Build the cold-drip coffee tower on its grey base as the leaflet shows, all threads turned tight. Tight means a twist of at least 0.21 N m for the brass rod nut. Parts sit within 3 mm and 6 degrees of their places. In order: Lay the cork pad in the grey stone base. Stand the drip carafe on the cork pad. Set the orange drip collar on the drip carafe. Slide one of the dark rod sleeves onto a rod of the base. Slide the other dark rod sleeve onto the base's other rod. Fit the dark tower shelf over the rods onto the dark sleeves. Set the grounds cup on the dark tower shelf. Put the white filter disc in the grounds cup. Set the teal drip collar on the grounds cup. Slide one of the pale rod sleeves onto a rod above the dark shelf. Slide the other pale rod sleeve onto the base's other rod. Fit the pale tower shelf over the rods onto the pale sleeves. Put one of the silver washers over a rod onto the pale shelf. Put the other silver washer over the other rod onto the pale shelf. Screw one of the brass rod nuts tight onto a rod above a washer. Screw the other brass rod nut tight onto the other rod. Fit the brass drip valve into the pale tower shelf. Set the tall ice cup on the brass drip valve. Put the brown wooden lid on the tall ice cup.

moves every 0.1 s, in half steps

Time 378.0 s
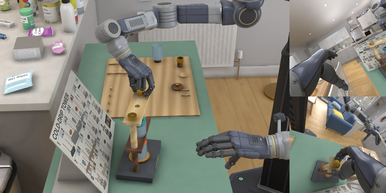C533 R487689545497600501589503454029t515524624i524569625m506568625r490540566l479539559e513646610 L537685451429569512570571509096t515512623i521394624m504394625r487393622l472396602e652680492

R503498503500504500500t500503500i500496500m500495500
R503498503500504500500t500503500m501500500
R503498501500504500500t500503500i500501500
R503498501500508500500t501509498i499497499m500494498r500500499l500500499
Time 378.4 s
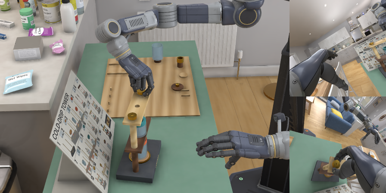C533 R487689545498600501587503451026t515526624i524567625m507567626r490540566l479539559e513646611 L537685451429569512570571509096t515512623i521394624m504394625r487393622l472396602e652680492

R504498501501528502500t501517495i498492498m499489496r500500497l500500497
R504498501501552502500t502519494i498490497m499488495e508508552
R503498503500576500500t502519494i499490497m500489496r500500497l501501497
R503498503500592500500r500500497l501501498e519508582
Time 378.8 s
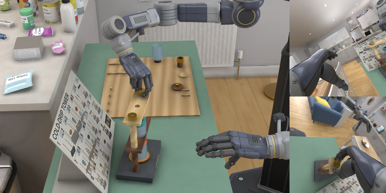C533 R487689545498600503564504423022t515528624i524565625m506565625r490540563l479539556e515648622 L537685451429569512570571508096t515512623i521394624m504394625r487393622l472396602e652680492

R503498501500600500500t503521493i498489497m500488496l501501498
R503496501498602501500t504524492i498488497m499486495r500500497l500500498e528490575
R503498501498598501500t504527490i498487496m499485494l500500498
R503498503500592500500t504526491m499486494r500501497l500500498e520458544
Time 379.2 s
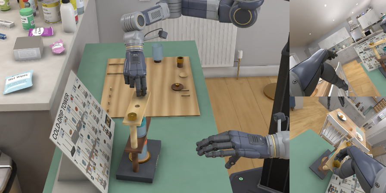C533 R487689545501600504494504400021t515529624i524565625m506565625r490540559l479540554e520646638 L537685451429569512570571508096t515512623i521394624m504394625r487393622l472396602e652680491

R503498501501586502500t504524492i498488497m500487495l500501498
R503498501501582502500t504522493i498489497r500501498
R503498503500582500500t504521493i498490497m500489495r500501498l500501499e497468490
R503498501500586500500t503519494i498491497m499490496l500501499e487488471
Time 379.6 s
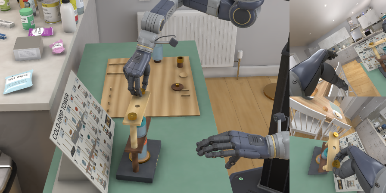C533 R487689545503600502436504423021t515529624i525565625m506565625r490541557l478541552e522636641 L537685451429569512570571509096t515512623i521394624m504394625r487393622l472396602e652680492

R503498501500590500500t503517495i498492497r500501499
R503498501503594501500t503516495m500491497r500501499
R503498501503598501500
R503498501502602499500t502516495e471484408
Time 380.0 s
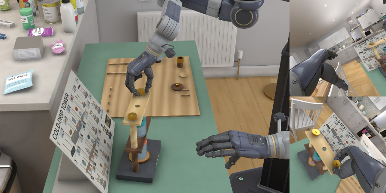C533 R487689545504600500402504483022t516528624i524565625m506564625r490543556l478542551e517633629 L537685451429569512570571508096t515512623i521394624m504394625r487393622l472396602e652680491

R503498501502604499500t502520494i498490497m500490496
R503498501503604501500t502521493i498489497m500489496e481502399
R503498501502598499500t502522493e492486406
R503498501502564499500e499478437
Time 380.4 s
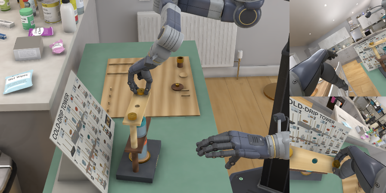C533 R487689545503600497417504556021t515528624i524565625m506564625r490543556l478542551e514630609 L537685451429569512570571509096t515512623i521394624m504394625r487393622l472396602e652680492

hold
R503496503500504500500
Rt503515496i498494498m500493497
Rt502511497i499495499m500494498
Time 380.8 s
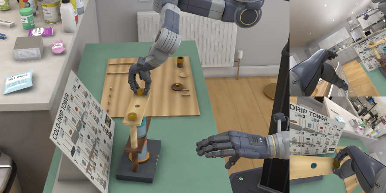C533 R488689545503600497424504564022t515528624i524565625m506564625r490543556l478542551e514629607 L537685451429569512570571508096t515512623i521394624m504394625r487393622l472396602e652680492

R503498501t501504499i500498499m500498499
R503498501500494500500t499500500i501500500m500501500
R503498501500472500500t499499500i500502500m500502500e499508517
R503498501500448500500t500498500i500503500m500503500
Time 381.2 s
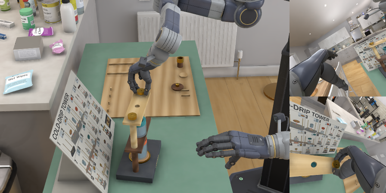C533 R487689545503600498418504557025t515526624i525566625m506566626r490543556l478542551e514629609 L537685451429569512570571509096t515512623i521394624m504394625r487393622l472396602e652680492

R503498501500422500500t500497500i500504500m500504500
R503498501500404500500t500497500i499504500m500505500r500498503l500500502
R504498501498396501500r500498506l501498505
R504498501498394501500t500499500r500499505l501497505
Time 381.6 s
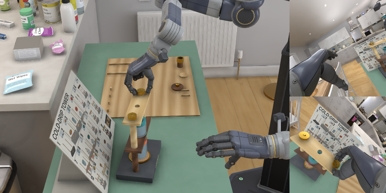C533 R487689545504600501400504493033t515522624i524570625m506571626r490541559l478541553e516631626 L537685451429569512570571508096t515512623i521394624m504394625r487393622l472396602e652680492

R502498499498398501500r500500503l501498505e526524578
R502498499498406501500r500500502l500500503
R504498499498410501500r500500502l500500502
R504498499498412501500r500500502l500500502
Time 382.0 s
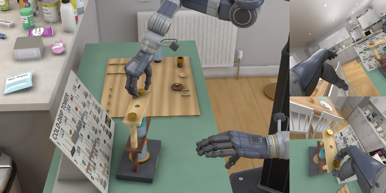C533 R487689545503600503430504428034t515522624i524571625m506572626r490541563l478540558e521638640 L537685451429569512570571509096t515512623i521394624m504394625r487393622l472396602e652680492

R503498501498414501500r500500502
R501498502500414500500r500500502
R503498501500412500500r500500502e487530473
R504498499500406500500e480516456
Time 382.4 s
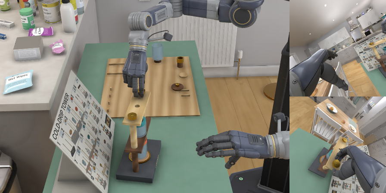C533 R487689545501600504489504401034t515522624i524571625m506572626r490541565l478539559e521647639 L537685451429569512570571508096t515512623i521394624m504394625r487393622l472396602e652680492

R504498499500398500500
R504500501500392500500e469508413
R504500501500392500500
R503498501501392502500e474478389
